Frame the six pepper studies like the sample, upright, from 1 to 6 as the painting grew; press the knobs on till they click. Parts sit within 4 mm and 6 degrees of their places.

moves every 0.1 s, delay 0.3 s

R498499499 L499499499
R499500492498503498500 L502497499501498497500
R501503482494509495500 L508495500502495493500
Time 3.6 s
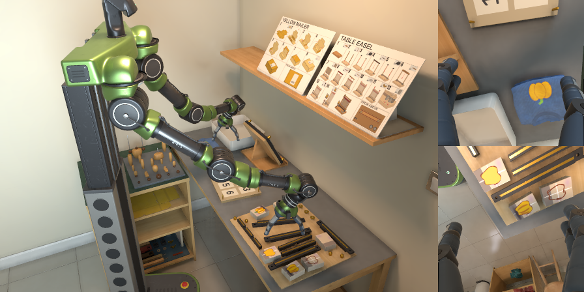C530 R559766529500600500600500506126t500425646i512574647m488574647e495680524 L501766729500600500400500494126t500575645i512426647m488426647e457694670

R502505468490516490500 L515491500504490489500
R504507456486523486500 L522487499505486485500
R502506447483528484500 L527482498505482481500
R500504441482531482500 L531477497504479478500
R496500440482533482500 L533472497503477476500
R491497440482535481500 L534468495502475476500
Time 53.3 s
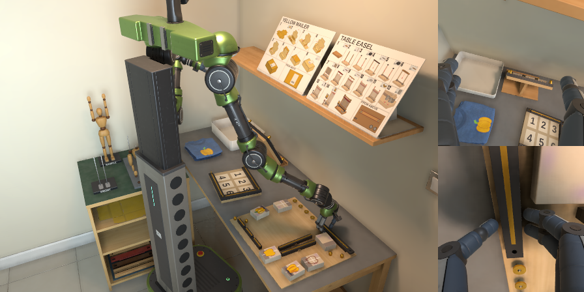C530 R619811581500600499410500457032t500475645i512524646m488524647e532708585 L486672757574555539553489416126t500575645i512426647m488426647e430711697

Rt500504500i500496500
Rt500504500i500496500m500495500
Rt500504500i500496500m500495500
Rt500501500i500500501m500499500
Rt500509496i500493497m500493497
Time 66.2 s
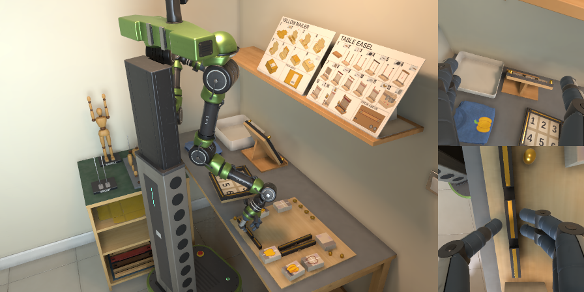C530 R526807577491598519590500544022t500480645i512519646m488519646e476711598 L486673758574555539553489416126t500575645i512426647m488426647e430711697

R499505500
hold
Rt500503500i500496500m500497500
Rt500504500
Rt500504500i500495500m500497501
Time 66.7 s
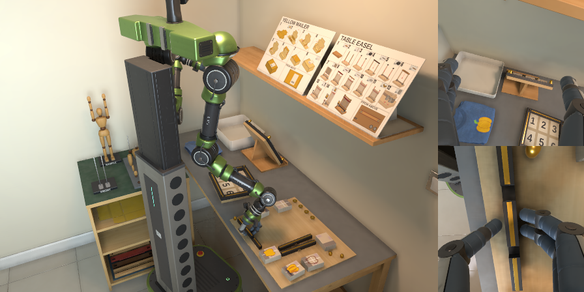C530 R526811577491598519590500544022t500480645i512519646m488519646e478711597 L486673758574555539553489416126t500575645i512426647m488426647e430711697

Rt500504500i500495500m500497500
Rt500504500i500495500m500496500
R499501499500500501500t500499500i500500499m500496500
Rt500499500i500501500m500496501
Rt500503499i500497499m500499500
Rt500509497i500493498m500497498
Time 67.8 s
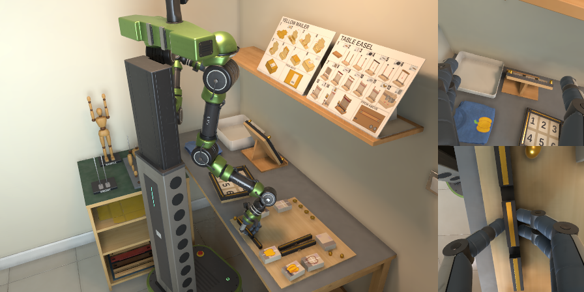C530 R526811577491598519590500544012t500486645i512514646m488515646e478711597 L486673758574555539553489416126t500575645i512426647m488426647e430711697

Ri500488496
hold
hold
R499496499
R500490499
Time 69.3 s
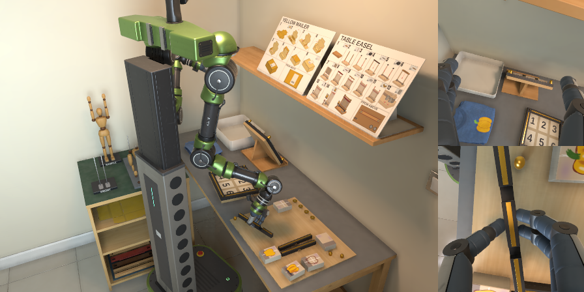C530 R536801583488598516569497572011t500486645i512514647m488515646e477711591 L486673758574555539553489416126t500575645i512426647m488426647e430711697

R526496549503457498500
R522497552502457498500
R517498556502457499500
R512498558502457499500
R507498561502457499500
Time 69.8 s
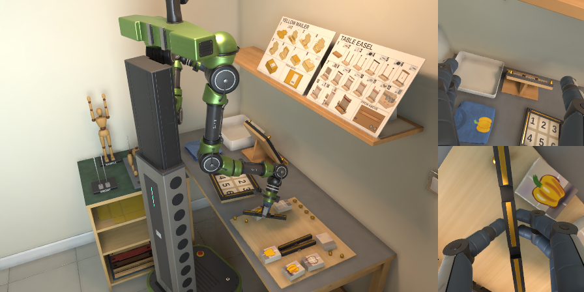C530 R548799599482598511519493598011t500486645i512514647m488515646e486713585 L486673758574555539553489416126t500575645i512426647m488426647e430711697

R501498563501457499500
R496498565501457499500
R490499566501458500500
R484499567500458500500
R478499567500457500500
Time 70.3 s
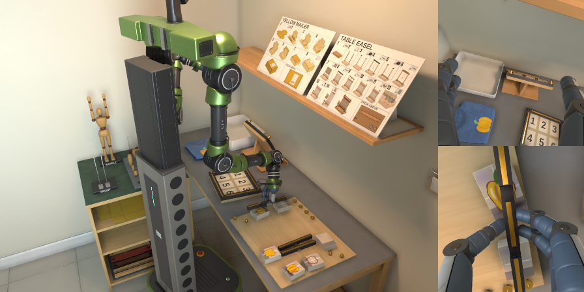C530 R552798622480598500461492592011t500486645i512514647m488514646e495714586 L486673758574555539553489416126t500575645i512426647m488426647e430711697

R471499567500457499500
R465499566500457499500
R458500564500457499500
R453501562499458499500
R447502559499458499500
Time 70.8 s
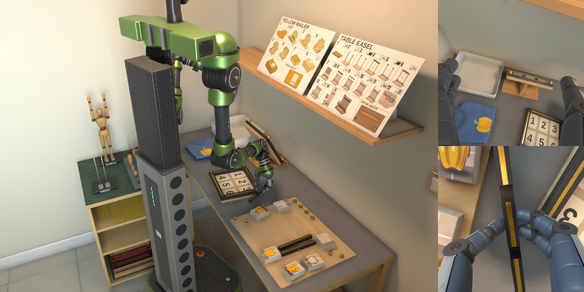C530 R545798646483598489421493560011t500486645i512514647m488514646e500714592 L486673758574555539553489416126t500575645i512426647m488426647e430711697

R444503554499460499500
R445505546499463499500
R449507538500469499500
R460510526500476499500
R470511517500483500500
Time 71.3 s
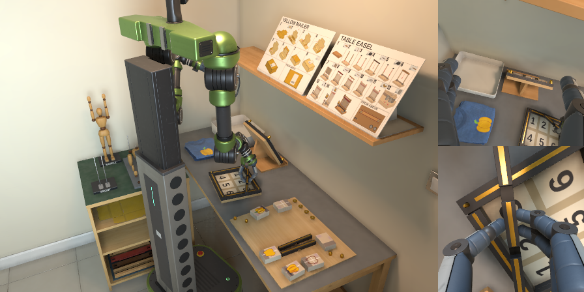C530 R525799671495598480400496502011t500486645i512514647m488514646e500713604 L486673758574555539553489416126t500575645i512426647m488426647e430711697

R483509508500490500500
R491505503
hold
Rt500510496i500488495
hold
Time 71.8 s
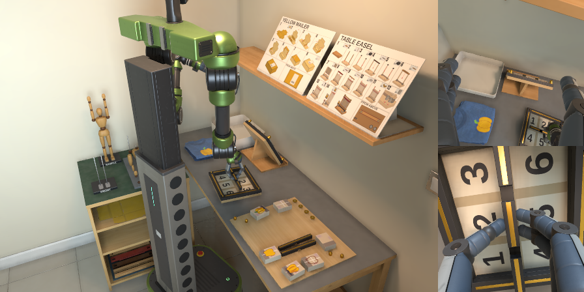C530 R511802680503598478403497474011t500486645i512514647m488514646e498712609 L486673758574555539553489416126t500575645i512426647m488426647e430711697

R500499499
hold
hold
hold
hold
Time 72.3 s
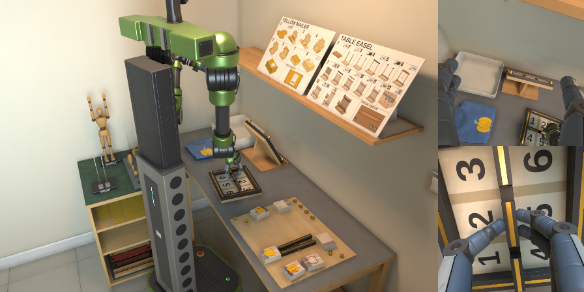C530 R511803680503598479404497474011t500486645i512513646m488514646e497712609 L486673758574555539553489416126t500575645i512426647m488426647e430711697

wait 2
R501500498498501499500
R501501498496502499500
R500502498
R500504499
R499504499
R499503501
hold
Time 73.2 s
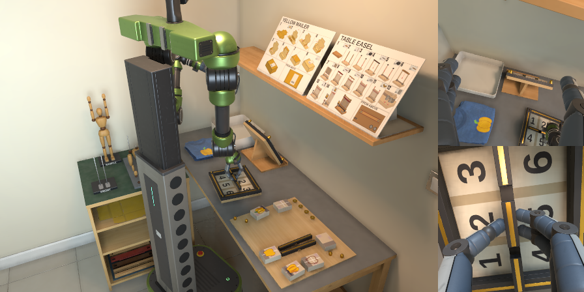C530 R511803680503597475403497476011t500486645i512513646m488514646e497711612 L486673758574555539553489416126t500575645i512426647m488426647e430711697

hold
R500501500501500500500
R500502499502500500500
R500503499503500501500
R500503498503500501500
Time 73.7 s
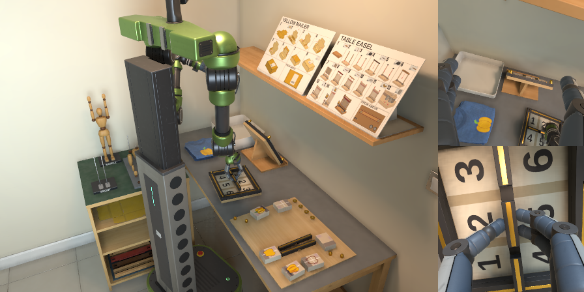C530 R511804681503597475403497476011t500486645i512513646m488514646e497711613 L486673758574555539553489416126t500575645i512426647m488426647e430711697

R500504498
R500504498
R500506498
R500507498
R500507498
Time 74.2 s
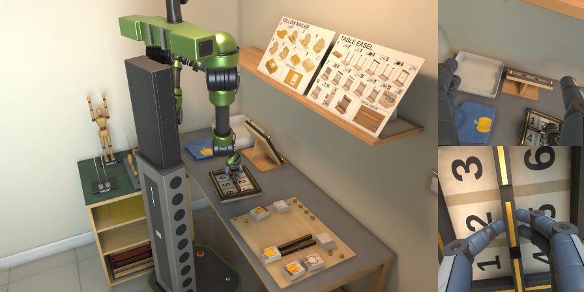C530 R511806680502598478403497476011t500486645i512513646m488514646e497711612 L486673758574555539553489416126t500575645i512426647m488426647e430711697

R500507498
R500505499
hold
hold
hold
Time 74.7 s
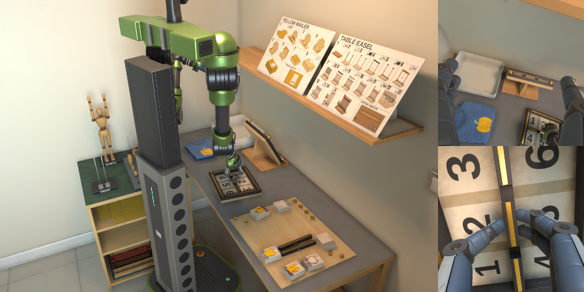C530 R511809680502598478403497476011t500486645i512513646m488514646e497711613 L486673758574555539553489416126t500575645i512426647m488426647e430711697

hold
Rt500505499i500494498m500496499
Rt500501500i500499500m500499500
Rt500499500i500502500m500502500
Rt500497500i500503500m500503500
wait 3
Rm500502501
R500497499m500503501
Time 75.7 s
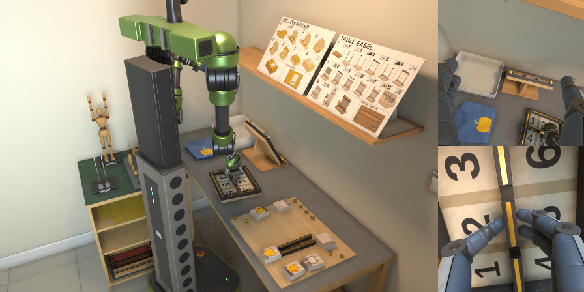C530 R511809680502598478403497476017t500482645i512517647m488516646e497711613 L486673758574555539553489416126t500575645i512426647m488426647e430711697

R500493499
R500487499i500501500m500502500
R500480499t500499500i500502500m500499500
R505475490501503499500m500499500
R515472473502508498500t500499500
R528475453503514497500t500498500i500502500m500501500
R538479437504520496500i500501500
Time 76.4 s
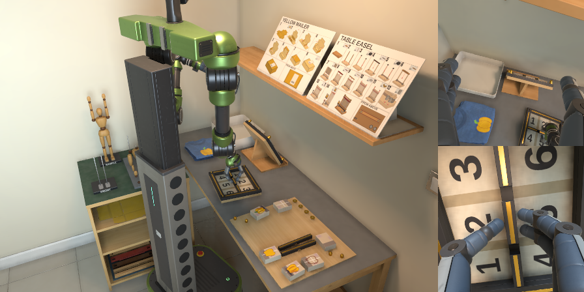C530 R511805680502598478403497476019t500482645i512518647m488518646e498712610 L486673758574555539553489416126t500575645i512426647m488426647e430711697

R544484427504523496500
R546488422504525496500m500501500
R547491420504526496500
R547494420504526495500
R548496420504526495500
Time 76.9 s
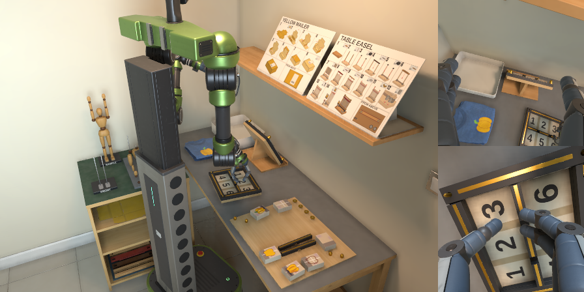C530 R524797661501598482400501497022t500480645i512519647m488519646e498714587 L486673758574555539552489416126t500575645i512426647m488426647e430711697

R548497420504526496500
R548498419504526496500
R548499419504527496500
R548500419503527496500
R548500420503527497500
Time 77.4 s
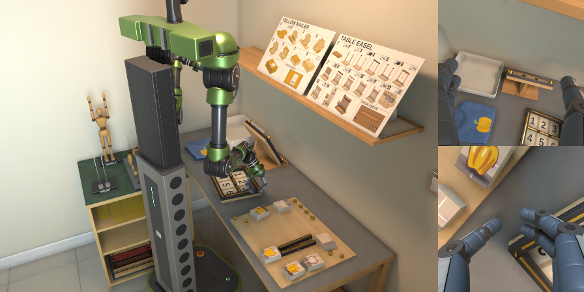C530 R543794631500599488405504532023t500480645i512519647m488519646e487711571 L486673758574555539553489416126t500575645i512426647m488426647e430711697

R548502419503526497500
R548503419503526497500
R548505419503526498500
R548506420503526498500
R545507424503525499500
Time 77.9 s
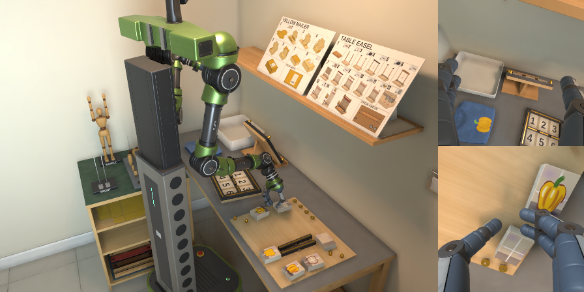C530 R561794604500600493421504561023t500480645i512519647m488519646e477710577 L486673758574555539553489416126t500575645i512426647m488426647e430711697

R541509431502522499500
R534510442502518499500
R526512456501514499500
R517511470
R509507484500505500500
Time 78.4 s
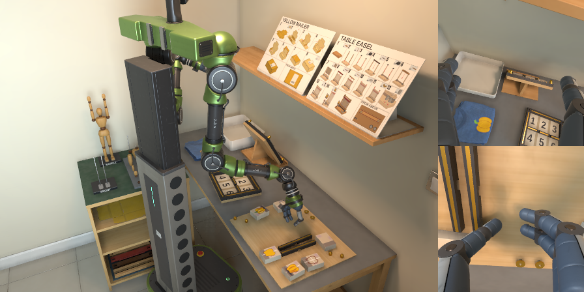C530 R579797576500600499445501584023t500480645i512519647m488519646e488713590 L486673758574555539553489416126t500575645i512426647m488426647e430711697

hold
hold
R500500499
hold
hold
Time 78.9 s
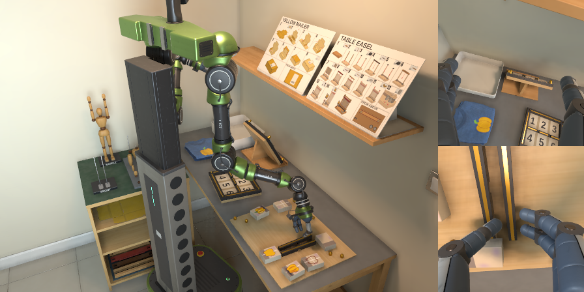C530 R586801564500600500456500590023t500480645i512519647m488519646e499714590 L486672757574555539553489416126t500575645i512426647m488426647e430711697

hold
hold
R499500500
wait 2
R499509501
R499517502
R499523502
R499524501
R499520500
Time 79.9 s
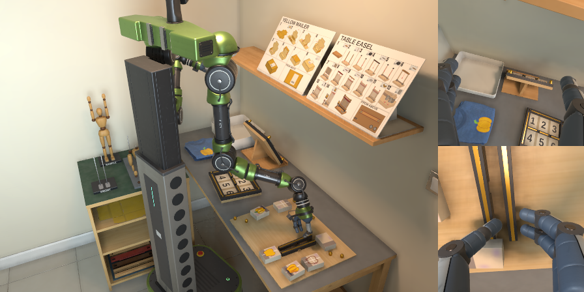C530 R586802564500600500457500590023t500480645i512519647m488519646e499714590 L486673758574555539553489416126t500575645i512426647m488426647e430711697

R499515499
R499509499
hold
hold
Rt500504500i500495500m500496500
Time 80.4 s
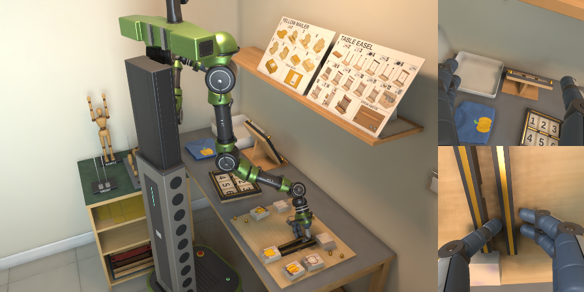C530 R586810565500600500457500590023t500480645i512519647m488519646e503714590 L486673757574555539553489416126t500575645i512426647m488426647e430711697

hold
R500500500t500505500i500495500m500496500
Rt500505500i500494500m500495500
Rt500505500
Rt500501500i500499500m500499500
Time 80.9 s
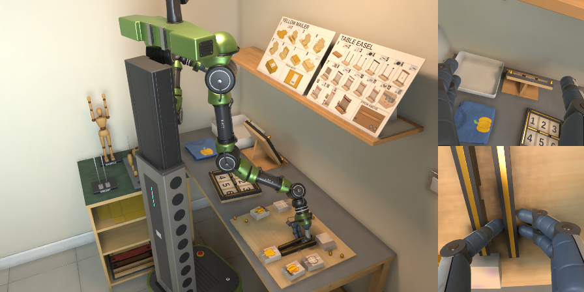C530 R586811565500600500457500590015t500483645i512515647m488516646e503714590 L486673757574555539553489416126t500575645i512426647m488426647e430711697

Rt500505498i500495498m500497499
Rt500510495i500492496m500493497
Rt500513494i500489495m500491496
Rm500491496
Rt500512495i500489496m500490496
hold
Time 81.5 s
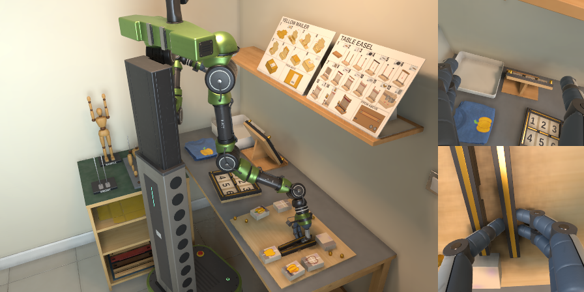C530 R586811565500600500457500590011t500486645i512514647m488514646e503714590 L486673757574555539553489416126t500575645i512426647m488426647e430711697

hold
R499494499
R499489500
R496480504
R492474512500501500500
R483471528
R474471544500502500500
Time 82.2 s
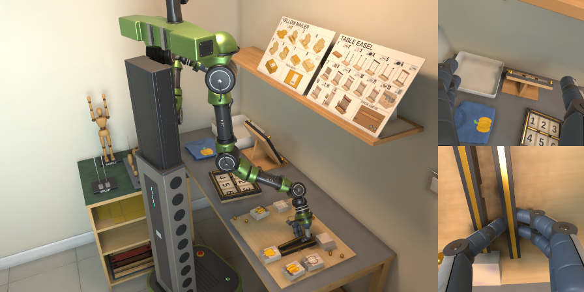C530 R586808565500600500457500590011t500486645i512514647m488514646e502714590 L486672757574555539553489416126t500575645i512426647m488426647e430711697

R465475560501503500500
R459479570501504501500
R456483575501504501500
R455487578501504501500
R454491579501504501500
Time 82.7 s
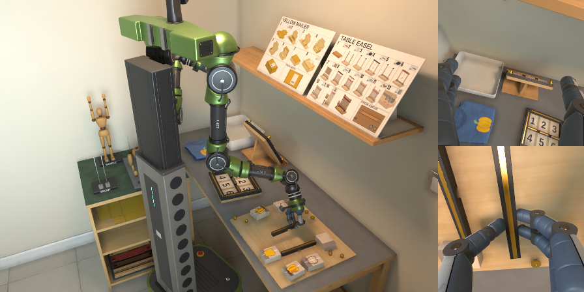C530 R578799579500600500459500591011t500486645i512514647m488514646e491714590 L486673758574555539553489416126t500575645i512426647m488426647e430711697

R454493579502504501500
R454495579502504501500
R453497579502504502500
R453499580502504502500
R453501580501504502500
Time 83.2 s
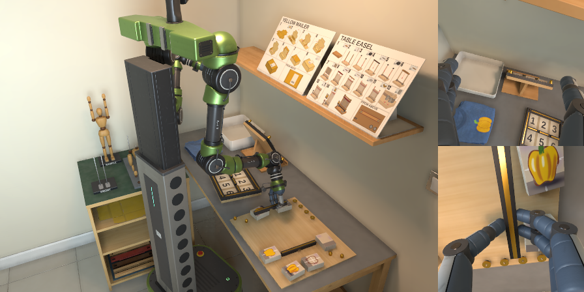C530 R558794612500600500464500593011t500486645i512514647m488514646e485712580 L486673758574555539553489416126t500575645i512426647m488426647e430711697

R453503580501504502500
R453505580501504502500
R454507580502504502500
R455509577502504502500
R460511570
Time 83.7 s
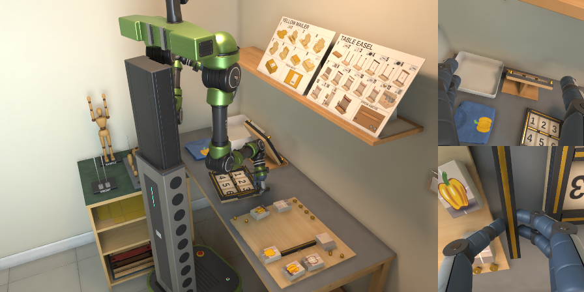C530 R540794643499600501469499595011t500486645i512514647m488514646e497714586 L486673758574555539553489416126t500575645i512426647m488426647e430711697

R465514560501503502500
R474516545
R482517530501502501500
R490512516
R495507507
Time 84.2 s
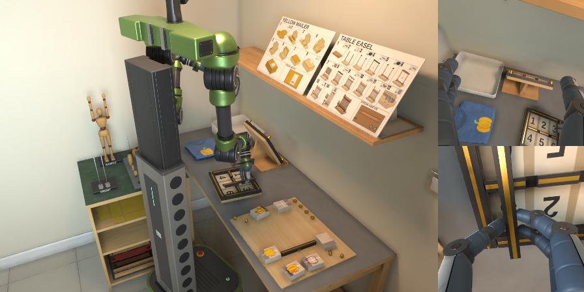C530 R526799667498600502473497596011t500486645i512514647m488514646e502713602 L486673758574555539553489416126t500575645i512426647m488426647e430711697

hold
hold
hold
hold
R500501499500500501500
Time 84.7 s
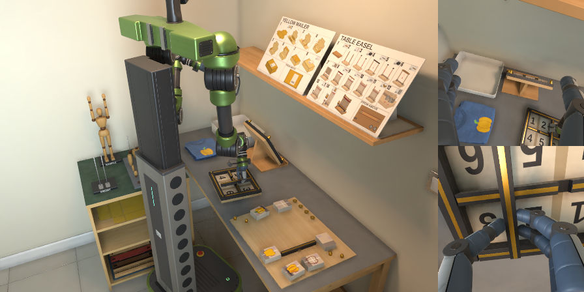C530 R522803673497600503474497597011t500486645i512514647m488514646e503711611 L486673758574555539553489416126t500575645i512426647m488426647e430711697

R500504499
R500505499t500511496i500488495
R500506498
hold
R501503497
R500501499
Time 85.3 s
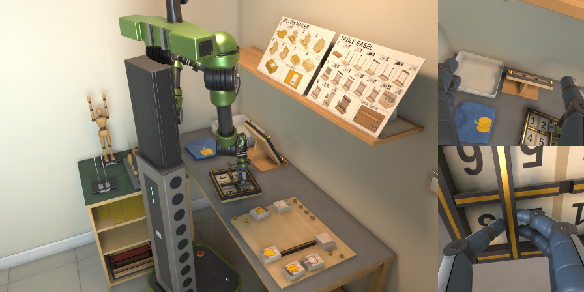C530 R522804673496600503474496597011t500486645i512513647m488514646e503711612 L486673758574555539553489416126t500575645i512426647m488426647e430711697

R500501501
R500502501
R500503499
R501505498
R501505498
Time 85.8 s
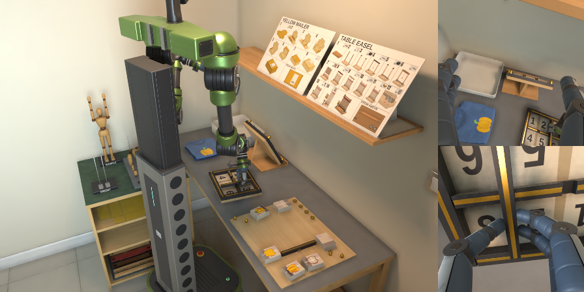C530 R522805673496600503474496597011t500486645i512513647m488514646e503711613 L486673758574555539553489416126t500575645i512426647m488426647e430711697

R501504498
R501502497
R500501499
R499501502
R500501501
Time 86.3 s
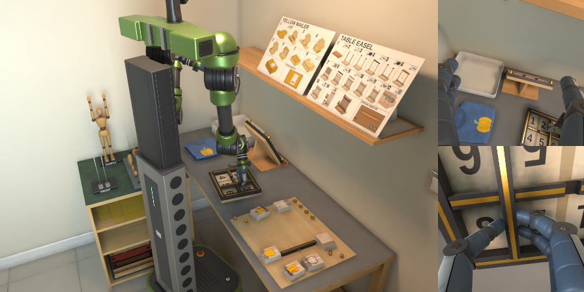C530 R522807673496600503474496597011t500486645i512513647m488514646e504711613 L486673758574555539553489416126t500575645i512426647m488426647e430711697

R501501499
R500500497
R499500498
R499501498
hold
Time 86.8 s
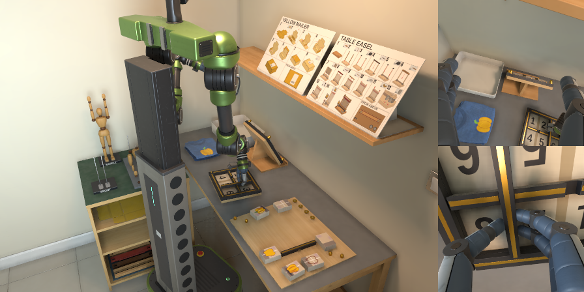C530 R522807673496600503474496597011t500486645i512513646m488514646e504711614 L486673758574555539553489416126t500575645i512426647m488426647e430711697

hold
R500500499
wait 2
R500501499
R500503499
R500504499
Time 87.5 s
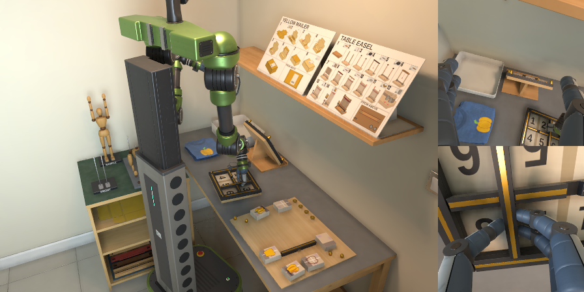C530 R522808673496600503474496597011t500486645i512513646m488514646e504711614 L486673758574555539553489416126t500575645i512426647m488426647e430711697

R500504499t500509497i500491497m500492497
Rt500503499i500497499m500497499
Rt500499500i500501500m500501500
Rt500498500i500502500m500502500
Rt500497500i500503500m500503500
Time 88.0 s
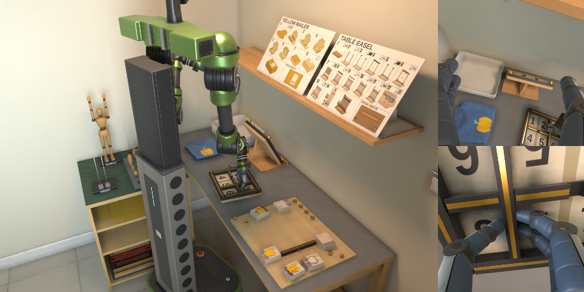C530 R522809673496600503474496597011t500485645i512513647m488514646e504710615 L486673758574555539553489416126t500575645i512426647m488426647e430711697

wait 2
Rt500499500i500502500
Rt500499500m500501500
R499495499
R499490499
R500483499
R501478496501502500500
R508479483501511500500
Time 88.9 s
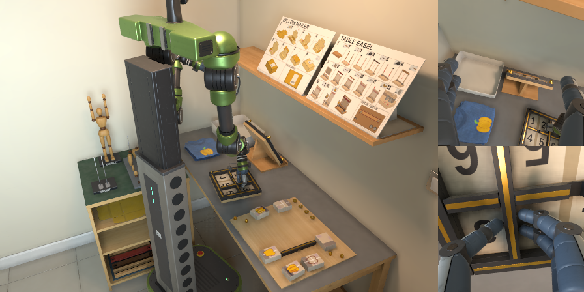C530 R522809673496600503474496597020t500481645i512518647m488518646e504710615 L486673758574555539553489416126t500575645i512426647m488426647e430711697

R515484469502521500500t500499500i500501500m500501500
R523489454502531500500
R528493446502537500500
R530495441502541500500t500499500
R531496439502543499500
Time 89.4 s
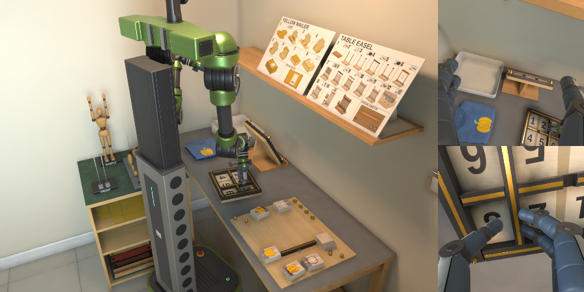C530 R525802668497600505487495599021t500480645i512518647m488518646e503713604 L486673758574555539553489416126t500575645i512426647m488426647e430711697

R530496438502543499500
R530497438501543499500
R531497439501543499500
R531497439501544499500
R531498439500544499500
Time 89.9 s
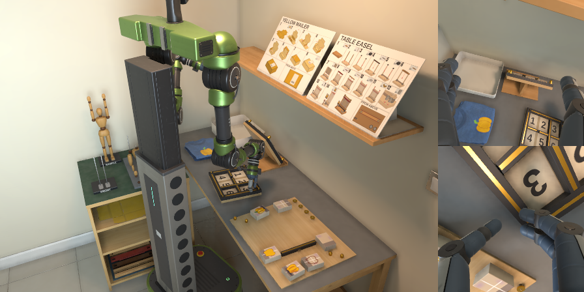C530 R537800646501600508540492591023t500479645i512519647m488519646e498714589 L486673758574555539552489416126t500575645i512426647m488426647e430711697

R531498439500544499500
R531498439499543499500
R531498439499543500500
R531499439499543500500
R532499439499543501500
